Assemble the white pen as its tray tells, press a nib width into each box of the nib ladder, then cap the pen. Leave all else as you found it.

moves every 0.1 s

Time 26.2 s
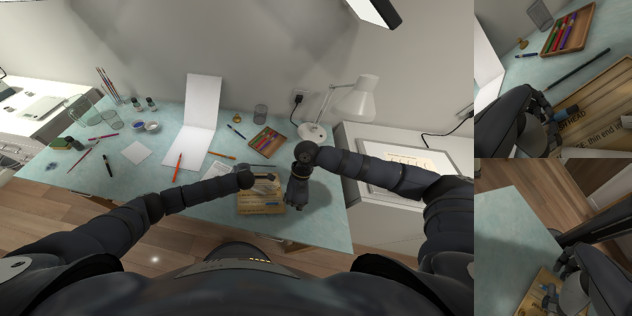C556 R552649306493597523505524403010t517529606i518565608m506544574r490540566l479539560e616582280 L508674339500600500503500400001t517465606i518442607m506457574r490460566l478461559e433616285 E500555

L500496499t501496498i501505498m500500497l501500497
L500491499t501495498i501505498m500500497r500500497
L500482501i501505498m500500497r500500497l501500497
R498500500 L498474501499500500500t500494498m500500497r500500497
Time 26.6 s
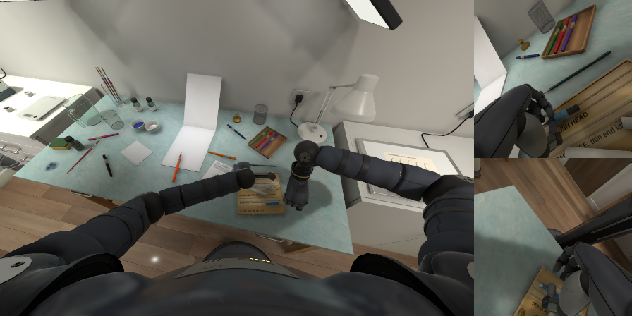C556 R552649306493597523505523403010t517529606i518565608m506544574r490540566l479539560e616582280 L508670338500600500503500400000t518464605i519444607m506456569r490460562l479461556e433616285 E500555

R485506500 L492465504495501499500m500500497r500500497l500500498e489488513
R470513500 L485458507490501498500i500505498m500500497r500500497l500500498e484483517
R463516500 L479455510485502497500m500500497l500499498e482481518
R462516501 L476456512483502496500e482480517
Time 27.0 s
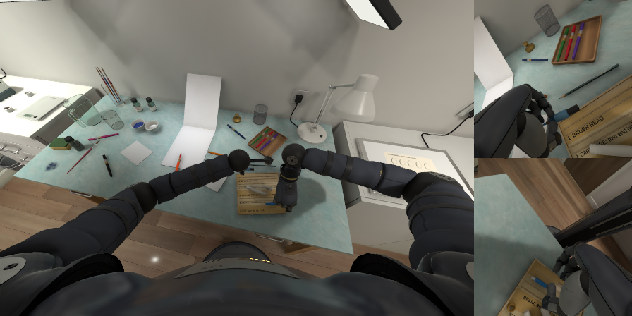C556 R542653306493597523505523403010t517529606i518565608m506544574r490540566l479539560e609587285 L503653340503599487501487401000t517464606i519444608m506456566r490460559l479460553e427609291 E500555

R463515500 L475457512483502496500i501506497m500499498r500499498l500499499
R466514499 L476457511483503496500
R479509499 L476457511482503496500
R493503500 L475457511482502496500m500499499r499499499l500499499
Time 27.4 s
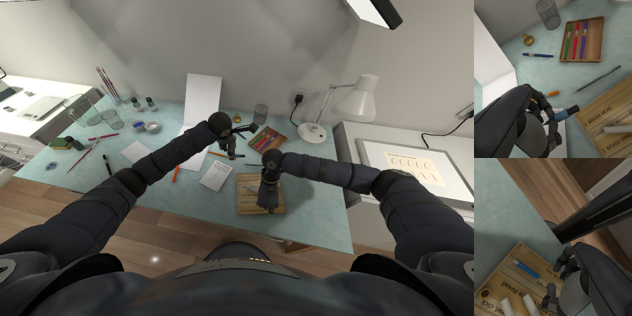C556 R529659306493597523505523403010t517529606i518565608m506544574r490540566l479539560e598594290 L493634345508592462496462407000t517464606i519444608m506455564r490459557l479459552e421600298 E500555

L476458511482502496500
R501500500500500500500 L478461510484502496500e494473517
L487475506490502497500r500498499e494480511
hold
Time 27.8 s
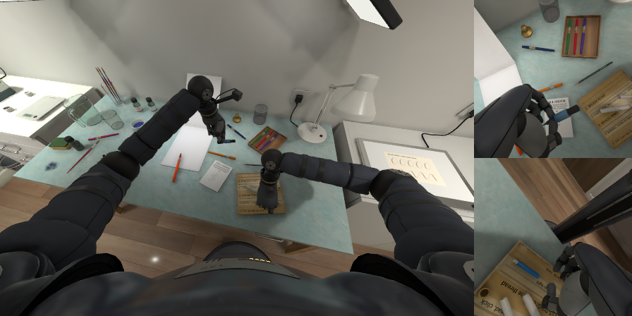C556 R529659306493597523505523403010t517529606i518565608m506544574r490540566l479539560e598594290 L484618348511581443491444418000t517464606i519444608m506455563r490458556l478459551e419591304 E500555

L499500499
hold
Ll501501501
hold
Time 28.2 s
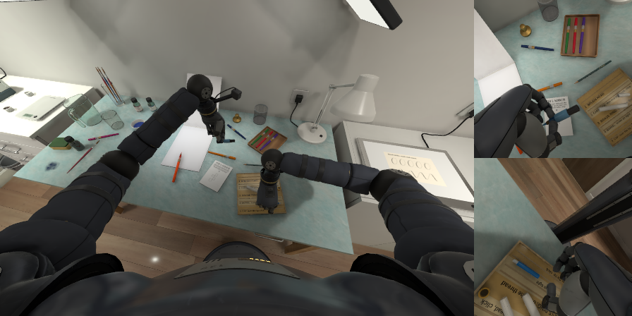C556 R529659306493597523505523403010t517529606i518565608m506544574r490540566l479539560e598594290 L484618348511581443490443418000t517464606i519444608m506455563r490457556l479459552e419591304 E500555

hold
Ll501501501
hold
Ll501501501
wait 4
R505511501493501498500t500502499i500498499l500500499
R511522502485501496500t501504498i501496498m500500498r500500498l500500498
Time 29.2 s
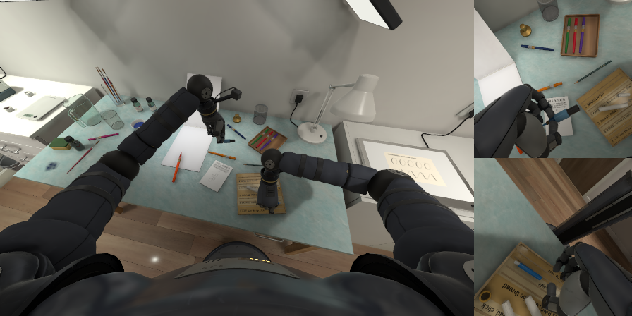C556 R529661306494598519505520402010t517529606i518565608m506544574r490540566l479539560e597594291 L484618348511581443490443418000t517464606i519444608m506455563r490457556l479461552e419591304 E500555

R512526502484501495500t500501500i500499500m500500499r500500499l501500500
R509525502487500496500t500502499i500497499m500500499r500500499l501500499
R505521500493500498500t500498501i500501501m500500501r500500501l500500501
R501516499
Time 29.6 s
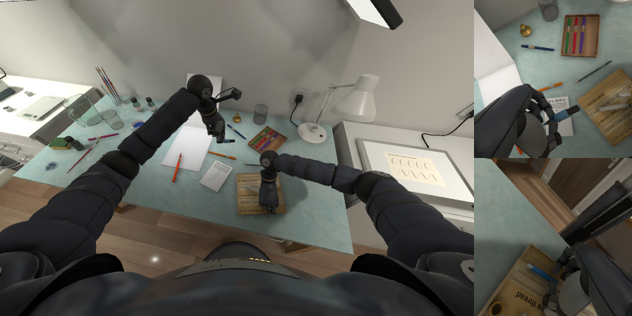C556 R534672306500600500504500400007t518531605i518563607m506543573r490540565l479539559e591598291 L484618348511581443490443418000t517464606i519444608m506455563r490457556l479461552e419591304 E500555

R500509500i500501501
R500503500500500500500
hold
hold
R500501501t500505500i500496500
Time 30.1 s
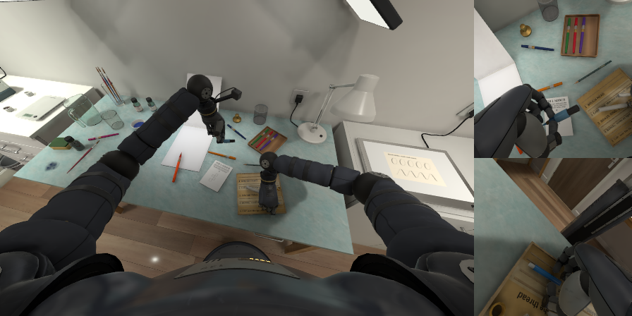C556 R534673306500600500504500400009t518530606i518564607m506543574r490540566l478539560e590599291 L484618348511581443490443418000t517464606i519444608m506455563r490457556l479461552e419591304 E500555

R500502501
Ri500496500
Ri500496501
Rt500497500
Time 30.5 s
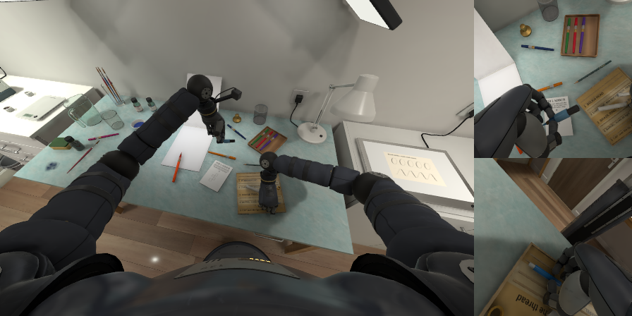C556 R534674306500600500504500400002t518534606i518560607m506543574r490540566l478539560e590599292 L484618348511581443490443418000t517464606i519444608m506455563r490457556l479461552e419591304 E500555

Ri500496501
Rt500497500i501496501
R500501501i501496501 L500500500500499501500
R500497501i500496501 L500500500499495505500e500492505
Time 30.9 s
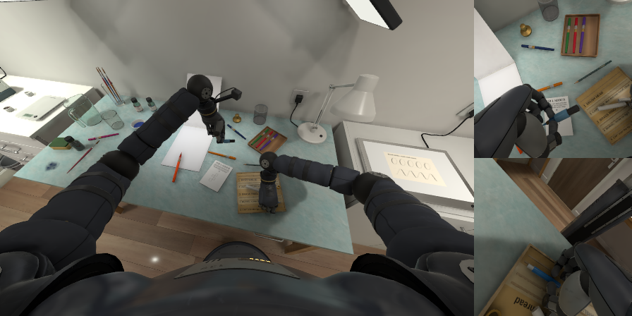C556 R534673306500600500504500400004t518531606i519555607m506543574r490540566l478539560e590599292 L484618348511581443491443418000t517464606i519444608m506455563r490457556l479461552e419591304 E500555

R500491501i500496500 L500500499499491508500e500486508
R500479500500501500500t500503500i500499499 L500499500499493506500
R500471500500504500500t500506498i501497497m500500498r500500498l501500498 L500499499
R499473504500515500500t500505500i500498500m500500501r499500500l501500500 L500499499500500501500
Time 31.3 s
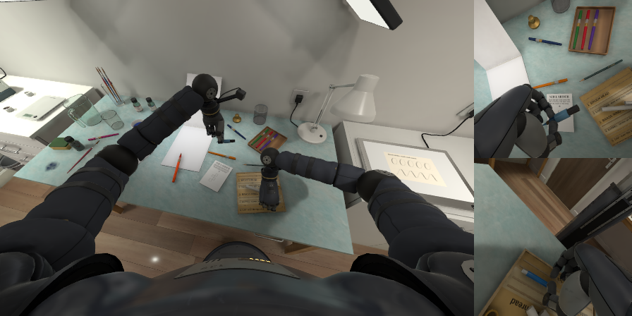C556 R534666306500600500502500400000t518533606i519552607m506543573r490540566l479539559e593596292 L484618347510581442503442419000t517464606i519444608m506455563r490457556l479461552e419587306 E500555

R497480507500527500500t500505501m500500501r500500501
R497486509500533501500t500504501r500500501l500500501e519495490
R498489509500534501500t500504500
R498489509500534501500t500505500 L500500500
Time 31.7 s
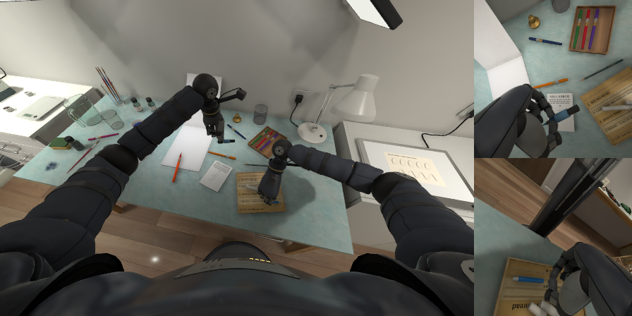C556 R532659309500600500458500409000t518538607i519551608m506543574r490540566l479539560e600594288 L484618347509581442503442419000t517464606i519444608m506455563r490457556l479461552e419587306 E500555

R497490508500534501500t500502500
R497490509500533501500t500502498i501497498m500500499r500500499l500500499
R497490509500533501500t500502498m500500497r500500497l500500498
R497490509500534501500l501500497
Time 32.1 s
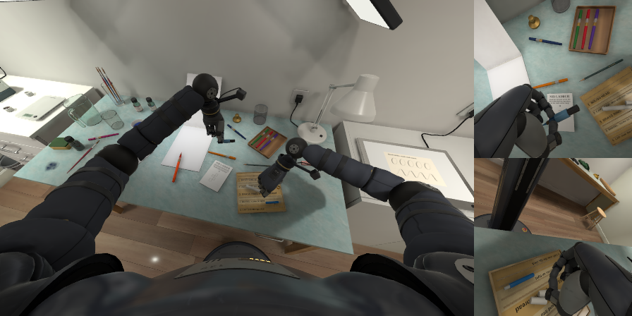C556 R531654313499600501420500440000t517540606i520551608m506543573r490540565l478539559e608593281 L484618347509581443503442419000t517464606i519444608m506455563r490457556l479461552e419587306 E500555

R497490508500534501500m500500497r500500497
R497490508501534501500m500500497r500501498l501501498e517493484
R497489509501534501500r500501498
R497489509500533501500l500501499
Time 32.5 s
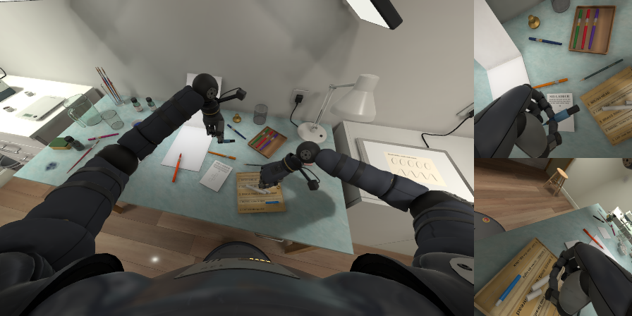C556 R530650317499600502402499481000t517540606i520551608m506543569r490540562l479540556e615591274 L483618347509581443503442419000t517464606i519444608m506455563r490457556l479461552e419587306 E500555

R497490509500533501500
R496491508500534501500l500500499
R496490508500534501500
R496489508500534501500t500501499i500498499
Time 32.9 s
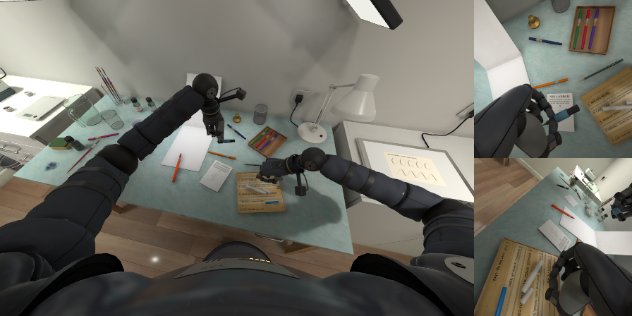C556 R528645321498600503407497536000t517540606i520551608m506543569r490541561l479540555e617591269 L483618347509581443503442419000t517464606i519444608m506455563r490457556l479461552e419587306 E500555

R497489509500534501500
R496489510501534501500
R496487512503534501500
R495484514507534501500
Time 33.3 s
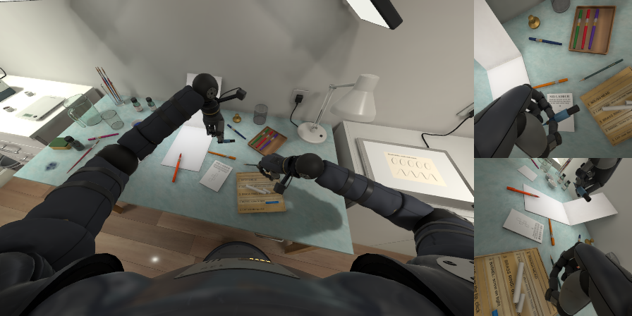C556 R527640326498600505435495576000t517539606i519551608m506543569r490541561l479540555e614598266 L484618347509581443503442419000t517464606i519444608m506455563r490457556l479461552e419587306 E500555

R493480516511532502500
R491475520516529503500
R490471523522525503500
R489469526527519502500
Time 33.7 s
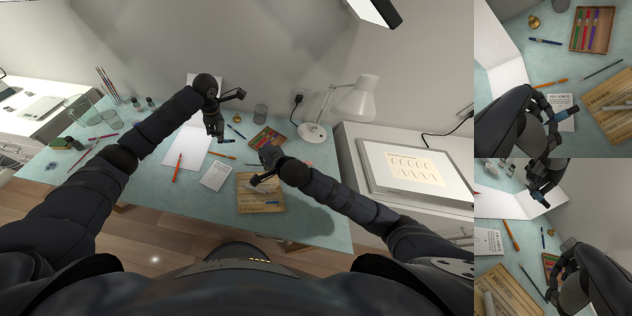C556 R524630335500596528473473593000t517539606i519551608m506543569r490541561l479540555e601610265 L484618347509581443503442419000t517464606i519444608m506455563r490457556l479461552e419587306 E500555

R488467527530514501500
R487467527531512500500e472516502
R485471525530510499500e472513505
R479482517521506499500e472511507
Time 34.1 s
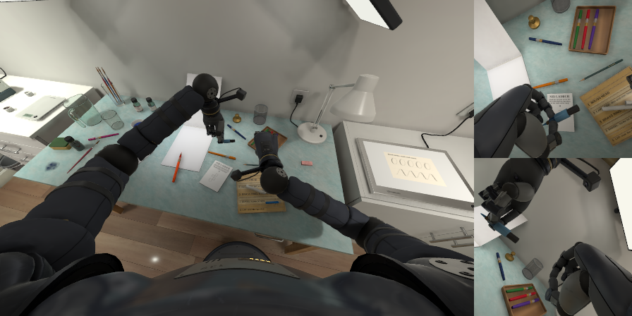C556 R519615348508575566490435575000t517539606i519551608m506543569r490541561l479540555e589618267 L484618347509581443503442418000t517464606i519444608m506455563r490457556l479461552e419587306 E500555

R476494508510503499500
R484499502
hold
hold
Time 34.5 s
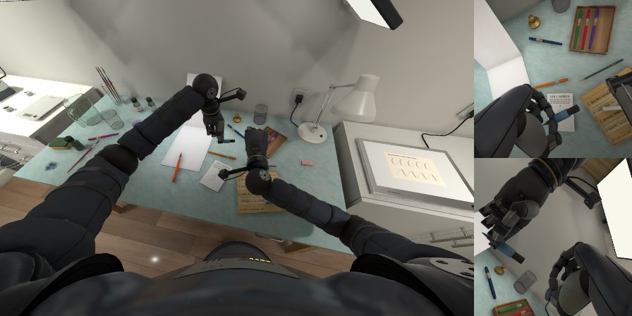C556 R512613350511569572492429570000t517539606i519551608m506543569r490541561l479540555e582620268 L484618347509581443503442419000t517464606i519444608m506455563r490457556l479461552e419587306 E500555

hold
hold
R499500500
R501504497496494497500t500501499i500500499
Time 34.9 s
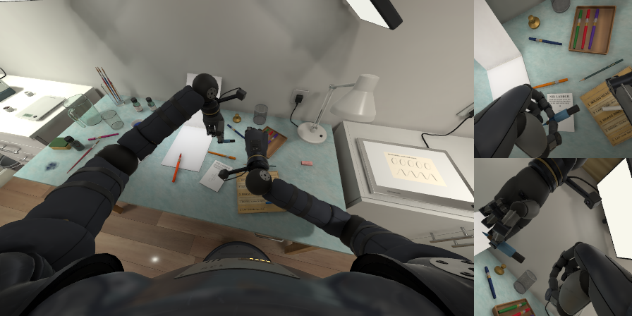C556 R512613350510569572491429570000t517539606i519551608m506543569r490541561l479540555e582620268 L484618347509581443503442419000t517464606i519444608m506455563r490457556l479461552e419587306 E500555

R505511491488484493500t500496500i499506500m500500502r500500502l500500502
R508515486482477489500t500491500i498512500m500499503r500499503
R508516484480474488500t500490502i498513501m500499504r500499503e545466512
R507516484480474488500m500500502r500500502l500500502e541461516
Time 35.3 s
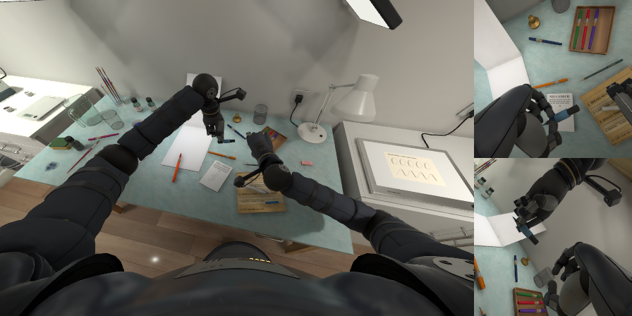C556 R514619345503581559466445576003t517533606i518559607m506543571r490540563l479540557e597611271 L483618347509581443503442418000t517464606i519444608m506455563r490457556l479461552e419587306 E500555

R506516484480474488500t500497500m500501502r500500502
R505517484480474488500
R506517484480474488500l500500501
R506517485481473488500m500500501
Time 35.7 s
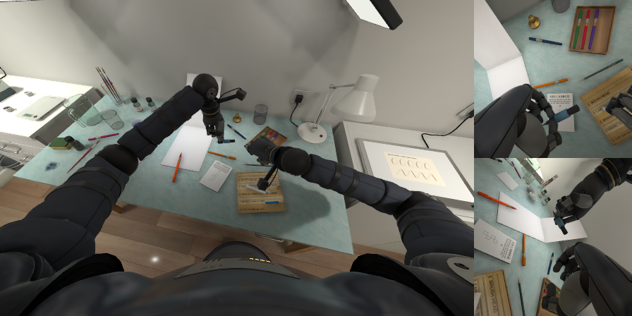C556 R517628336502595531427480565011t517529606i517565608m506543573r490540566l478540558e609595278 L484618347509581443503442418000t517464606i519444608m506455563r490457556l479461552e419587306 E500555

R506517485483471489500l500499501
R505517484486470489500
R505517484488469490500l501499501
R504517484490468491500
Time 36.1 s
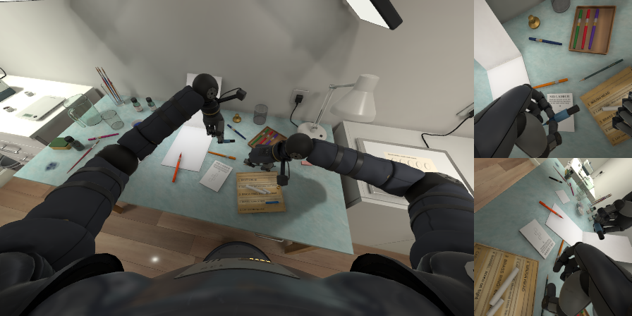C556 R519635329509599513404505529010t517529606i517566608m506543574r490540566l478539560e611585284 L484618347509581443503442418000t517464606i519444608m506455563r490457556l479461552e419587306 E500555

R505516484493467492500
R505516484496467493500
R505515484499466495500
R505515484500465496500
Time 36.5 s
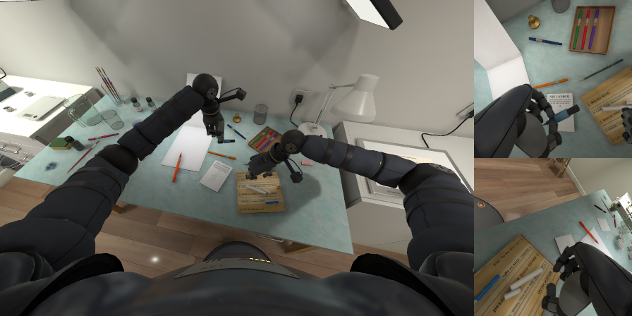C556 R522642322513598512403516480010t517529606i517566608m506543574r490540566l479539560e608583289 L484618347509581443503442419000t517464606i519444608m506455563r490457556l479461552e419587306 E500555

R505514485501465497500
R505514485501466498500
R506514486501466498500
R505514486501465498500
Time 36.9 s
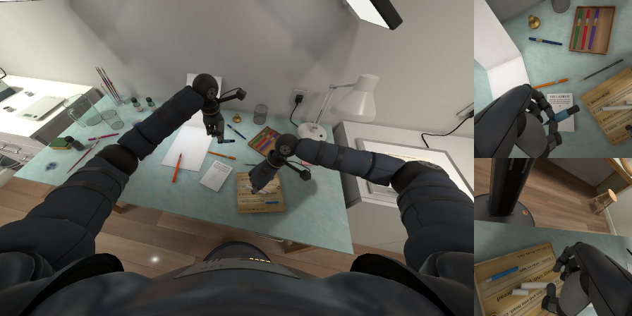C556 R524648316509598519426519435010t517529606i517566608m506543574r490540566l479539560e605584291 L484618347509581443503442418000t517464606i519444608m506455563r490457556l479461552e419587306 E500555

R505514486501465498500
R506514486501466498500
R505514486501466498500e490500508
R506514486501466498500e490498509
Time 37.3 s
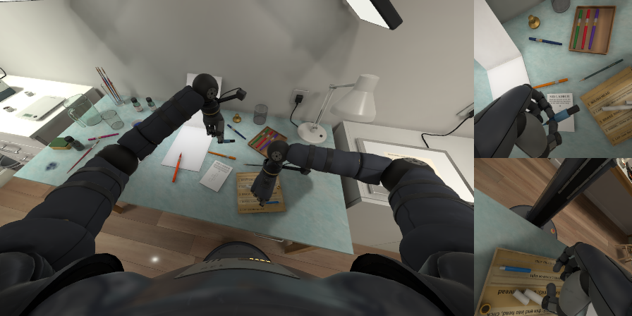C556 R526654310500597523469522408010t517529606i517566608m506543574r490540566l479539560e600585294 L484618347509581443503442418000t517464606i519444608m506455563r490457556l479461552e419587306 E500555

R506514486501466498500
R504510489501473499500
hold
R501501499500497500500
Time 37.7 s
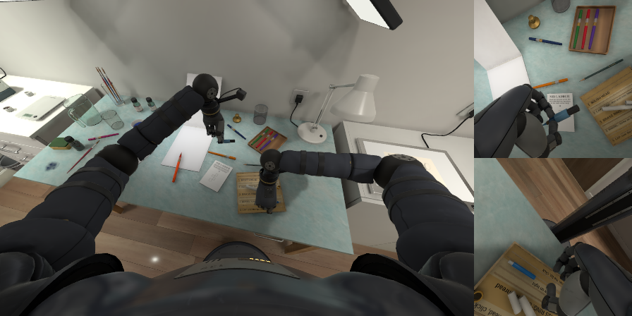C556 R527659306493597524504524403010t517529606i517566608m506543574r490540566l479539560e597585296 L484618347509581443503442419000t517464606i519444608m506455563r490457556l479461552e419587306 E500555

hold
hold
R507511502492501497500t500501500i500498499
R513522504485501495500t501504499i501496498m500500499r500501499l500501498
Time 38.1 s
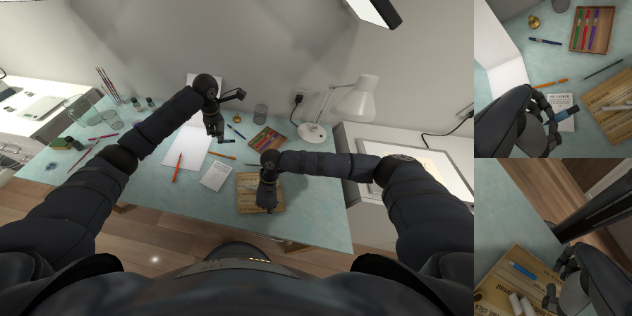C556 R529660306494598519505519402010t517529606i517565608m506543574r490540566l479539560e597586297 L484618347509581443503442418000t517464606i519444608m506455563r490457556l479461552e419587307 E500555

R514527505484500495500t500501500i500499499m500501500r500501500l500500499
R512525505487500496500t500503499i500497499m500500499r500500499l500500499
R507522503493500498500t500504499i500496499m500500497r500500497l500500498
R502517501498500499500t501505498i501495498
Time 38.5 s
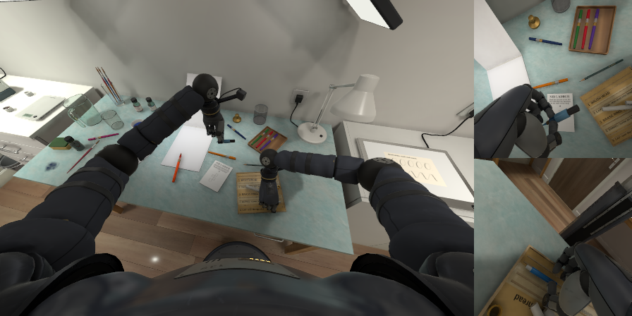C556 R534671307500600500505500400005t518533605i518562607m506543572r490540564l479539558e590591297 L484618347509581443503442419000t517464606i519444608m506455563r490457556l479461552e419587306 E500555

R500509499t500499501i500500501m500500502r500500502l500500501
Rm500500502r500500502
Ri499503502m500500502
Rm500501501r500500501l500500501
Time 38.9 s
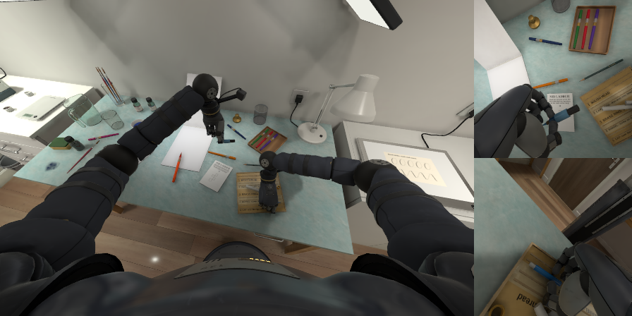C556 R534674307500600500505500400005t518532606i518561607m506543573r491540565l479539559e589592297 L484618347509581443503442418000t517464606i519444608m506455563r490457556l479461552e419587306 E500555

hold
R500499500
R500498501i500502501
R500498502
R500499504i500499500
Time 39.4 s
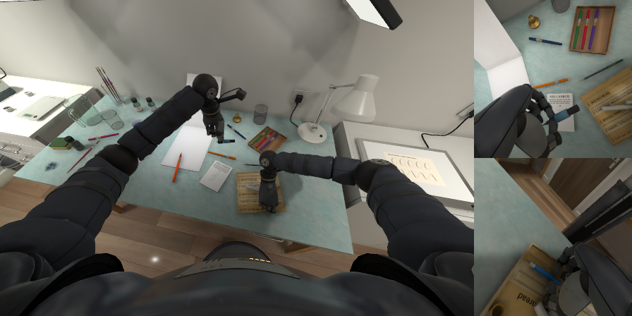C556 R534673307500600500505500400007t518532606i518563608m506544574r491540566l479539560e590592297 L484618347509581443503442419000t517464606i519444608m506455563r490457556l479461552e419587306 E500555

R499501503i500499500
R499502501
R500502500
hold
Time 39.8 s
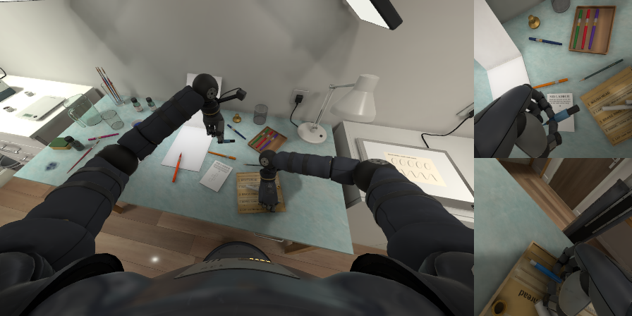C556 R534673308500600500505500400006t518532606i518562608m506544574r491540566l479539560e589592297 L484618347509581443503442419000t517464606i519444608m506455563r490457556l479461552e419587306 E500555

hold
hold
Rt500504500
Rt500505500
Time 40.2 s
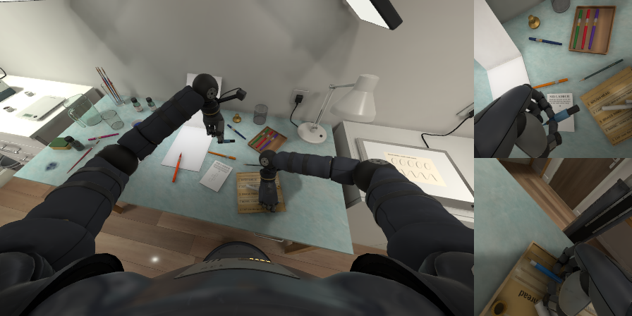C556 R534674308500600500505500400006t518532606i518562608m506544574r491540566l479539560e589592297 L484618347509581443503442419000t517464606i519444608m506455563r490457556l479461552e419587306 E500555

hold
hold
hold
Rt500501500
Rt500497499i500498499
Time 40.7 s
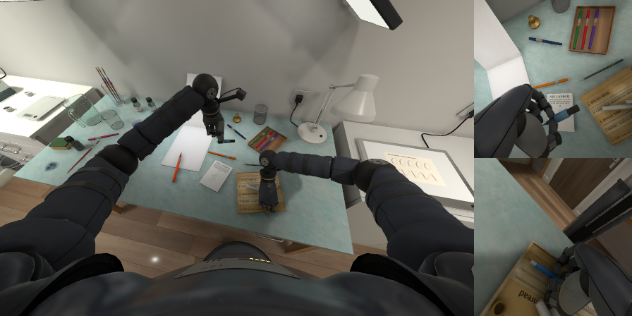C556 R534674308500600500505500400001t518537606i518562608m506544574r491540566l479539560e589592297 L484618347509581443503442419000t517464606i519444608m506455563r490457556l479461552e419587306 E500555

Rt500500498i500496498m500500498r500500499l500500499
Rt501503497i501493497m500500497r500500497l501500497
Rm500500497
Rt501504499i501496499m500500497r500500497l501501497
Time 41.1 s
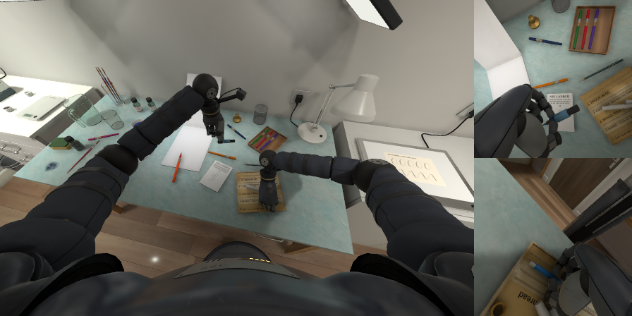C556 R534674308500600500505500400000t518537604i519558606m507544571r491540563l479539557e589592297 L484618347509581443503442419000t517464606i519444608m506455563r490457556l479461552e419587306 E500555

Rt500504499m500500497r499500497l501500497
Rm500500497l500500498
Rt500504498i500495498m500500497r500500497l500500498
Rm500500497l500500498
